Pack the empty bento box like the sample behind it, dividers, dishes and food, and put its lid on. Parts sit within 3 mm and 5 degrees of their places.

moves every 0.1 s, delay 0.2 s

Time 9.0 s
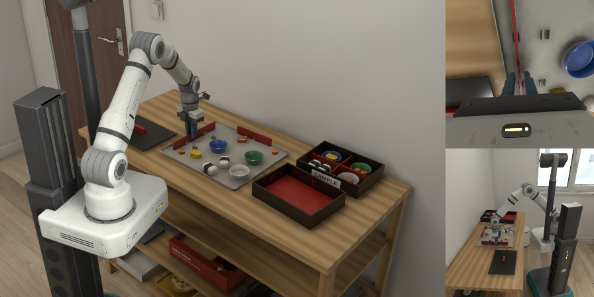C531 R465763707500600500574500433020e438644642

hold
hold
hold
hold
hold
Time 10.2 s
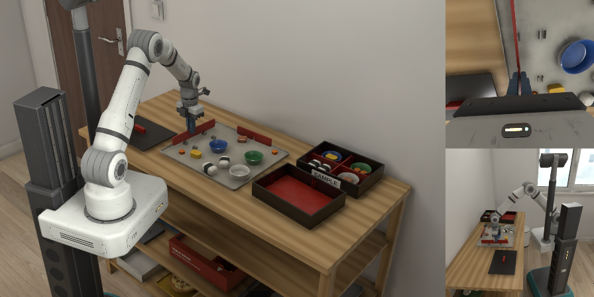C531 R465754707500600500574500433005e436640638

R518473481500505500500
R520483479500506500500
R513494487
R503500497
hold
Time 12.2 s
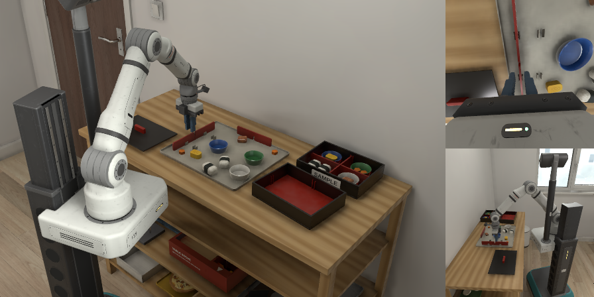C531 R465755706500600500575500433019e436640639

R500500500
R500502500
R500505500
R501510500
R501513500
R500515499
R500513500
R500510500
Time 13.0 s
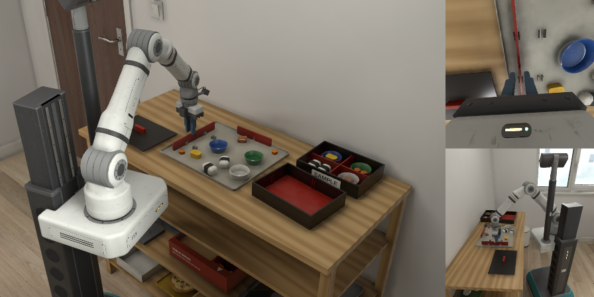C531 R465759706500600500574500433019e437643641

R500506500
hold
R500500500501500500500
R500500500501500500481
hold
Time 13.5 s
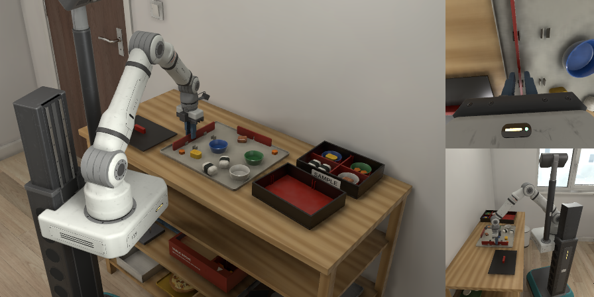C531 R465763706500600500574500433019e438644642

hold
hold
hold
hold
hold
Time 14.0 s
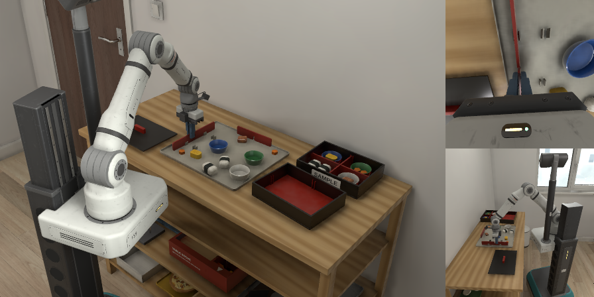C531 R465763706500600501574500433004e438644642

hold
R500494500
R500487500
R500474500
R501465499
R503461497500501500500
R507464492499502500500
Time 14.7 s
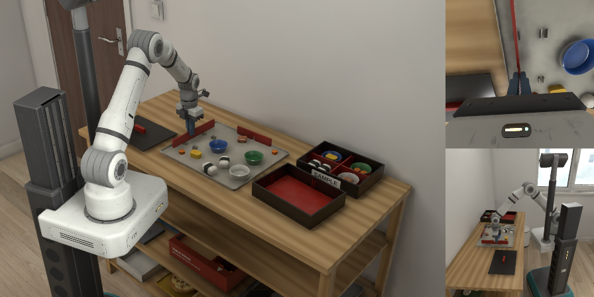C531 R465756706500600501575500433004e436640638

R518472481499505501500
R531480469500509500500
R542489458500514500500
R547495452500519500500
R549499450500523500500
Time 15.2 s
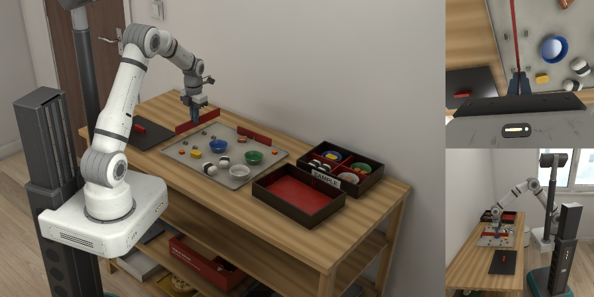C531 R474742697500600501568501427004e438632627

R550499449500525500500
R549500448499527499500
R549500449499527499500
R549500449499527499500
R550500449500527500500
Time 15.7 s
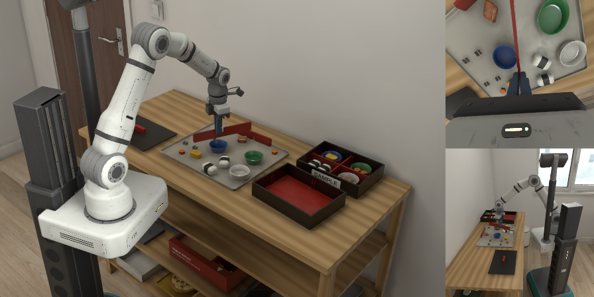C531 R498741672500600501532501405004e448630615

R550500449500527500500
R550500449500527500500
R549499449499527499500
R549500449499527499500
R549500450499527499500
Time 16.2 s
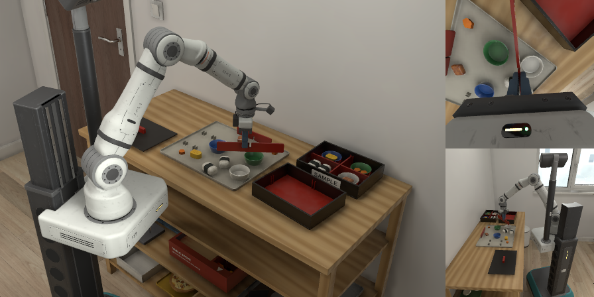C531 R523741646499600501486501401004e459631604

R549500450500527500500
R548501450500526500500
R546503452499524499500
R539507459499520499500
R531510468499515500500
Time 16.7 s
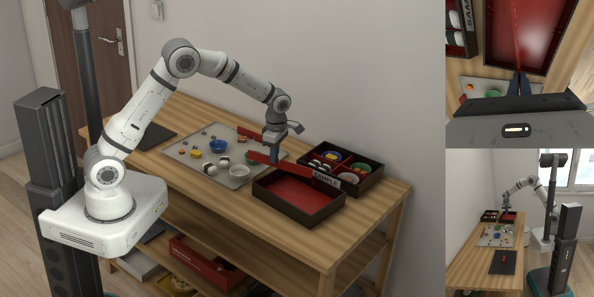C531 R547741621500600501443500418004e473638594

R519512480500510500500
R510511490500506499500
R503506497500503499500
R500502500
hold
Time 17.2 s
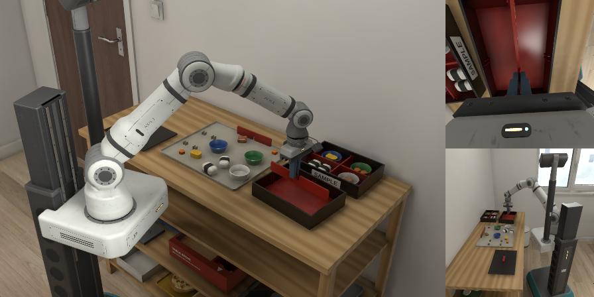C531 R559746609500600500427500432004e480644591

hold
hold
R501502503
R502505506
R502511506
R501514503
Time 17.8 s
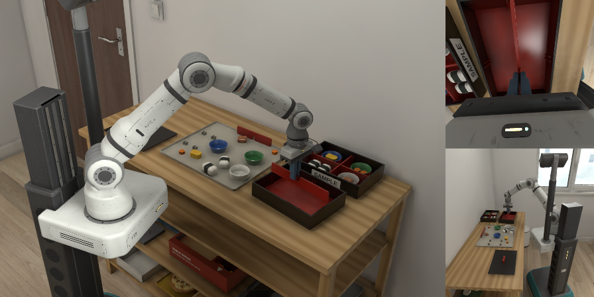C531 R559747610500600500427500432004e480645592

R500518501
R500519500
R499519500
R500518500
R500516500
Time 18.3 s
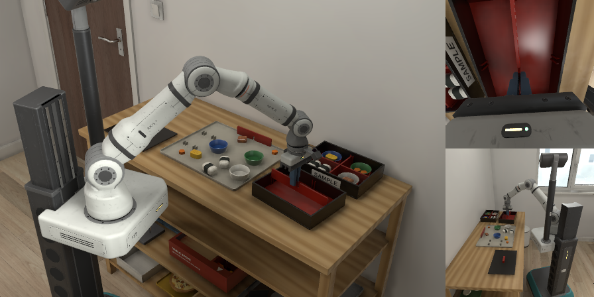C531 R559756611500600500427500432004e483648593

R500512500
R500508500
R499505500
hold
hold
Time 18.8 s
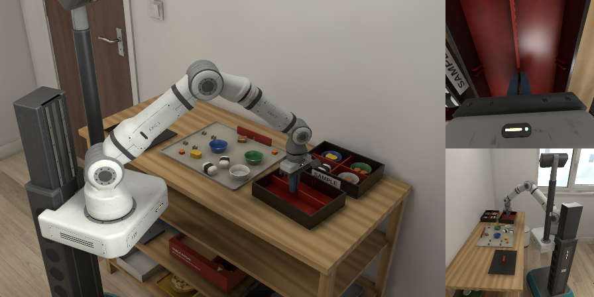C531 R559762611500600500427500432004e486651593

hold
R500501500500500500510
hold
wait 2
R500499500
hold
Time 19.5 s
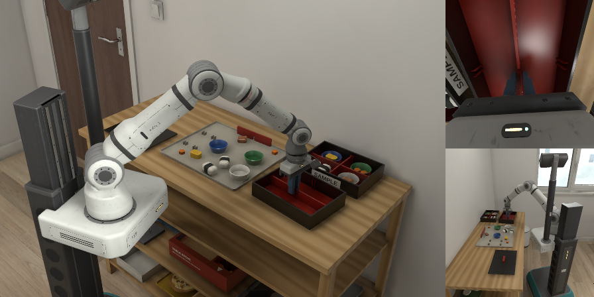C531 R559762611500600500427500432014e486651593

hold
hold
R500494500
R500487500
R500477500
R499470503
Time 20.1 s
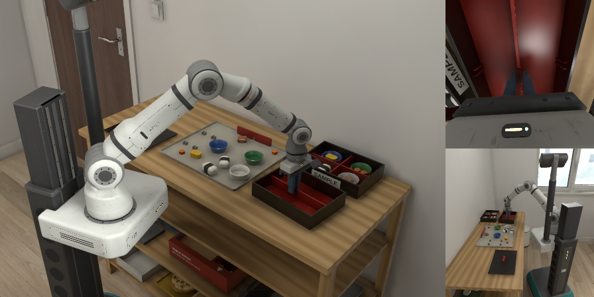C531 R560760611500600500427500432014e485650593

R496470514
R492475528500500500505
R488484546500499500500
R485491558500498500500
R482497565500497500500
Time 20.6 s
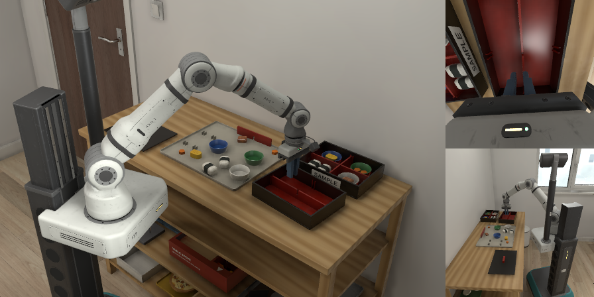C531 R557747621501600500427501432019e479645597

R481499568500497500500
R481500568
R482500568500498500500
R482500568500497500500
R481500568501497500500
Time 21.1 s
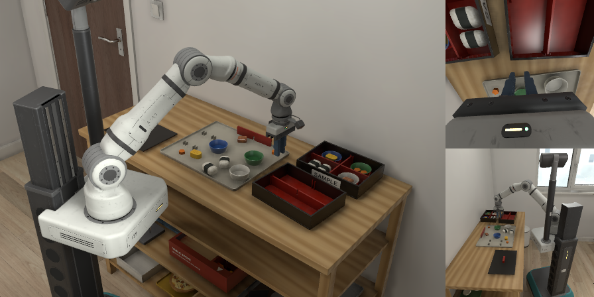C531 R548746655500600500430500429019e475648613

R481500568501497500500
R481500568501497500500
R482503567500497500500
R483506564500498500500
R486512553500498500500
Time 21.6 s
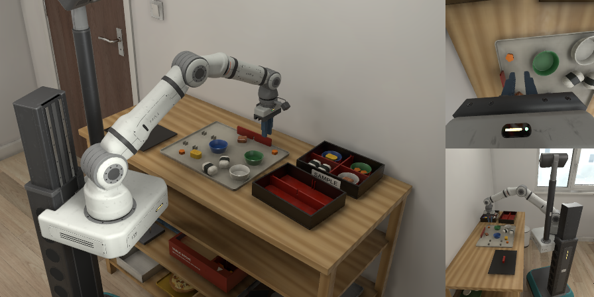C531 R539747689500600500434500425019e473659631

R489517539501498500500
R494518522
R497515510
R499508503
R500503500
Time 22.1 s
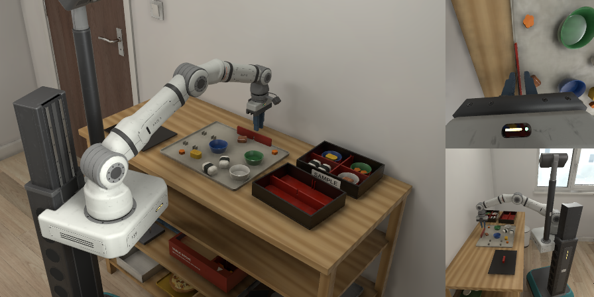C531 R534754707500600500436500424019e472672641

hold
hold
R500500500
R500502500
R499504501
R499508501
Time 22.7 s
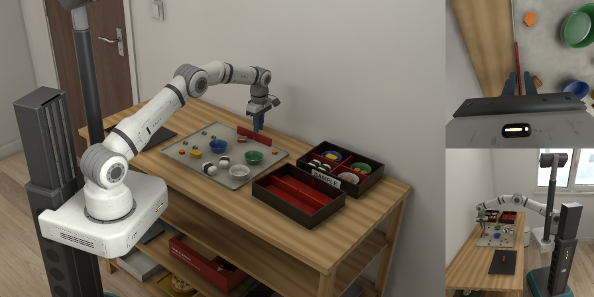C531 R534755707500600500436500423019e472673641

R499512502501499501500
R500514501
R500513500
R500510500
R500507500
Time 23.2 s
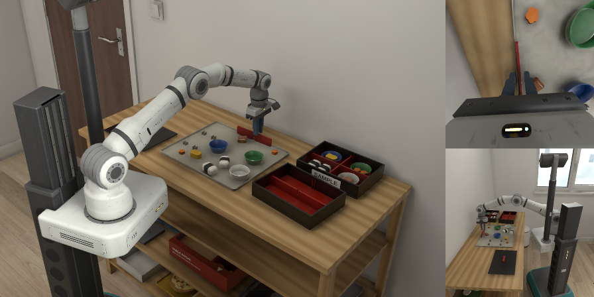C531 R534760707499600501436500423019e473675642

hold
hold
R500499500500500500481
hold
R500500500
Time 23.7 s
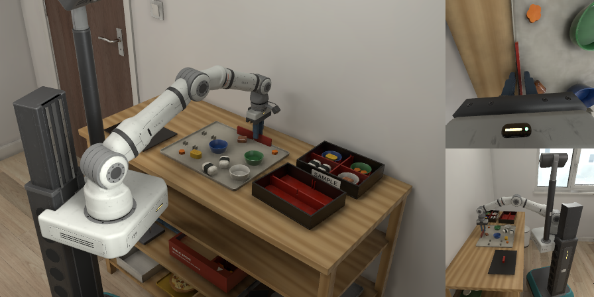C531 R534762707499600501436500423019e474676642

hold
hold
hold
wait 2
R500495500
R499488500
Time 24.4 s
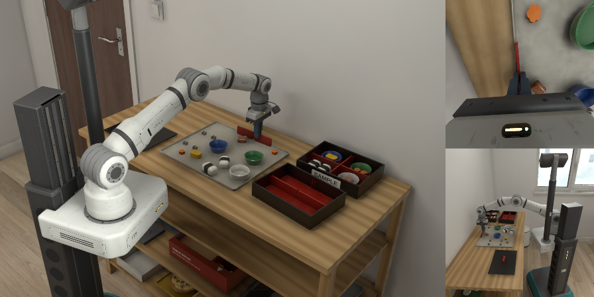C531 R534762707499600501436500423004e474676642

R500475500
R500466499
R501462497
R503465492500498500500
R508472478499493500500
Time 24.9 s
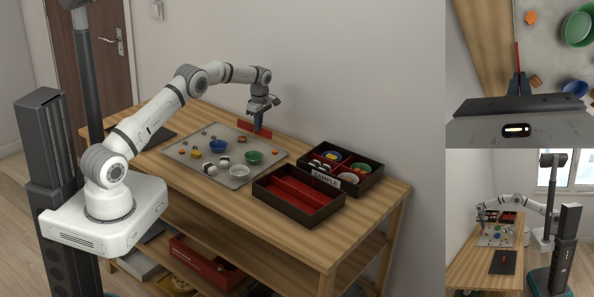C531 R534750707499600501436501423004e472671641

R513480462499488500500
R518488447500483500500
R520494440500478500500
R522497436500475500500
R522499435499473500500
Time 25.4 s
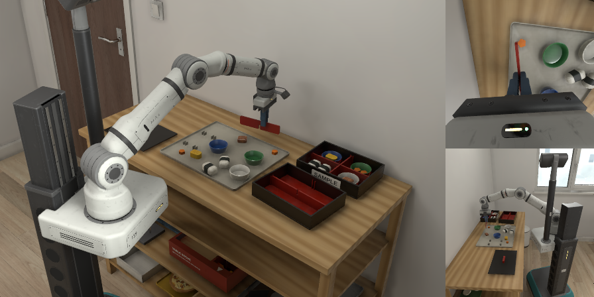C531 R540741687500600501456501410004e473658629

R522499435499472500500
R522499435499471500500
R522499435499471500500
R522500435499471500500
R522500435499471500500
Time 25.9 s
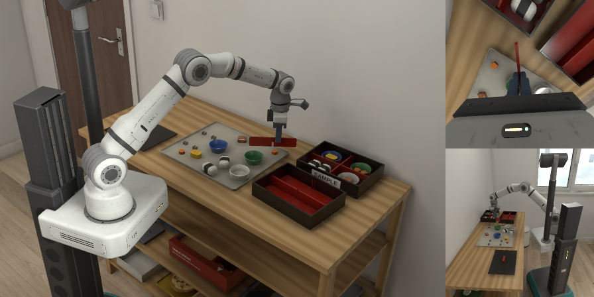C531 R552741655500600501503501400004e476649612

R522500435499471501500
R522501437500472500500
R521502440500473500500
R517506449500476500500
R513510460499480500500
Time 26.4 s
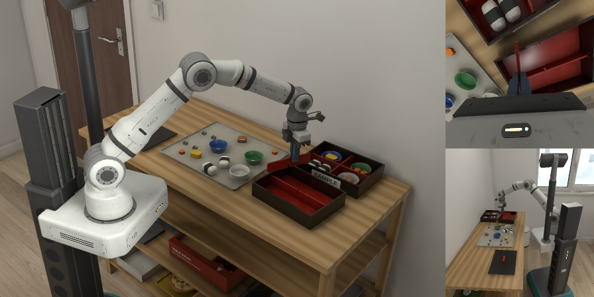C531 R562741623500600501550501413004e481647597

R508512476499486500500
R504511488499491500500
R501507496
hold
hold
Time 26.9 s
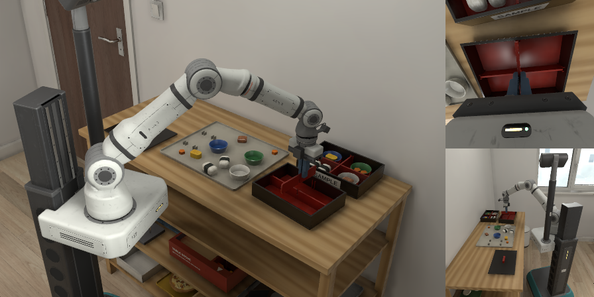C531 R566746611500600500568500426004e485649592

hold
R500502501
R500505501
R500510501
R500514500
R500518500501499500500
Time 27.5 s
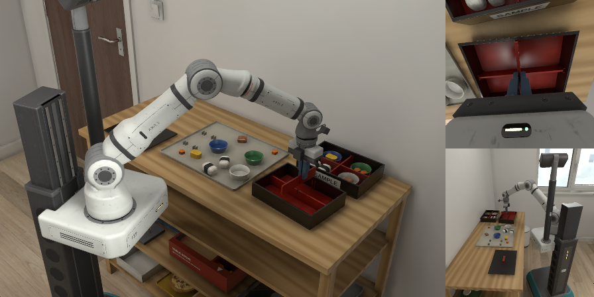C531 R566748611500600500568500426004e485650592

R500520500
R500519500
R499518500
R499516500
R499513500500500500500
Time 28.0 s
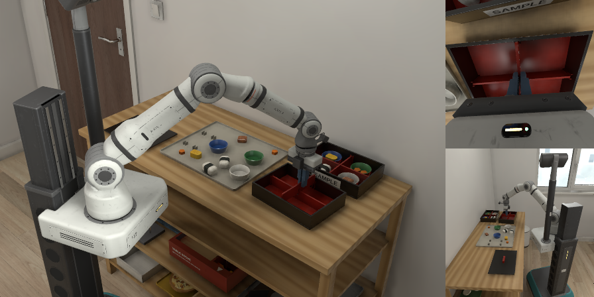C531 R567757611500600500568500427004e488654593

R500508501
R500505501
hold
hold
R499501500500500500510
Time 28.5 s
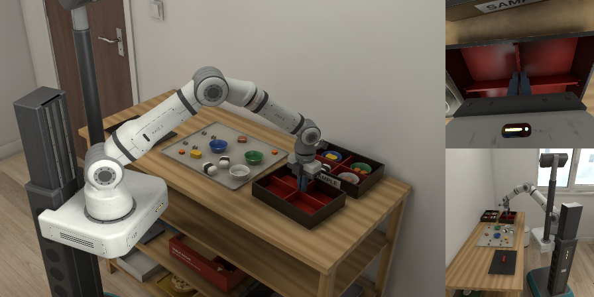C531 R567761611500600500568500427004e489656593

hold
hold
R500500500
hold
hold
R500494500
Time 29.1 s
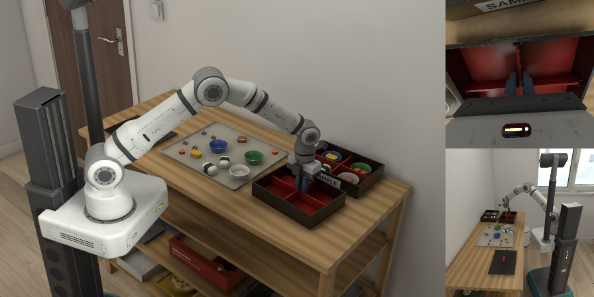C531 R566762611500600500568500427014e489656593

R500488500
R500477500
R498471502
R492470509
R482475519500501500540
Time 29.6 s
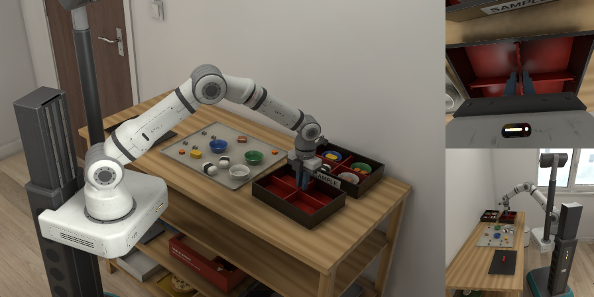C531 R566754611500600500568500427014e487652593

R471483532500501500540
R462489542500501500540
R456495548500502500540
R453498550500502500540
R452500550500502500540
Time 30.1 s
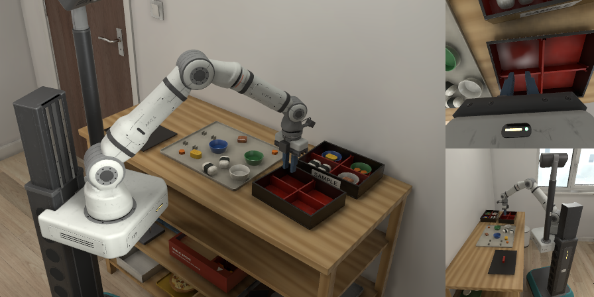C531 R551746627500600500567500425032e476642599

R453500550500502501540
R453500550500502501537
R453500551501502500500
R453499551501502500500
R453500550500502500500
